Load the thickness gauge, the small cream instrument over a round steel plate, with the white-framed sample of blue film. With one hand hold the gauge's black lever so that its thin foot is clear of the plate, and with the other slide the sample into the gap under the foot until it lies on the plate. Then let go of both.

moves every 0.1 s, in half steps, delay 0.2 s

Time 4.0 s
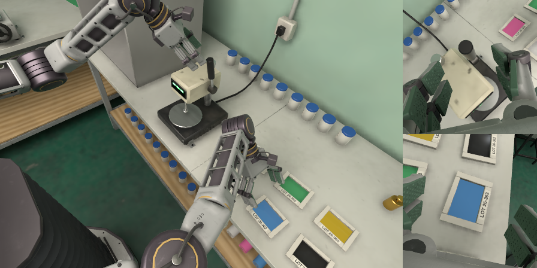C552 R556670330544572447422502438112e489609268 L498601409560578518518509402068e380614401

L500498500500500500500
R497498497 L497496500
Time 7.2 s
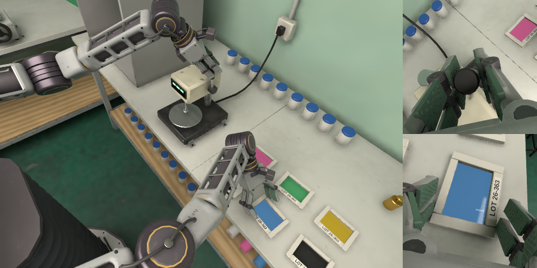C552 R557686328540573445419500441089e485616275 L512615413558579520521509403023e387613395

R493456502
R488452505
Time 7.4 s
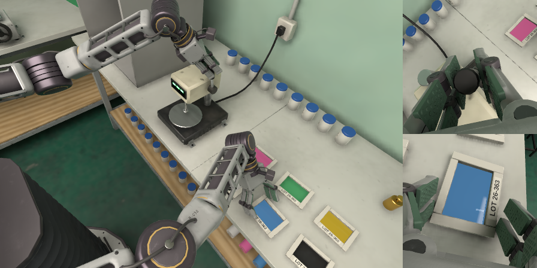C552 R557686328540573445419500441089e485616274 L512615413558579520521509403023e387613395

R485458506
R486466504
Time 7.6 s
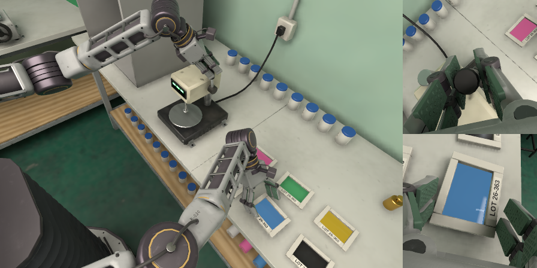C552 R557681328540573445419500441089e486614273 L512615413558579520521509403023e387613395

R490480502
hold
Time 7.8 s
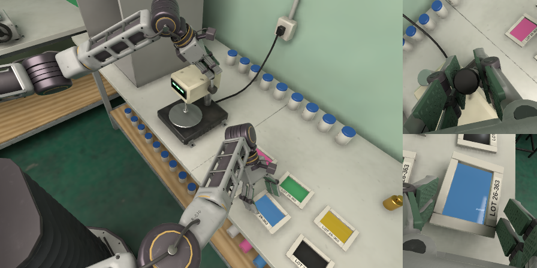C552 R555677329540573445419500441089e487612272 L512615413558579520521509403023e387613395

hold
L498498496500502500500
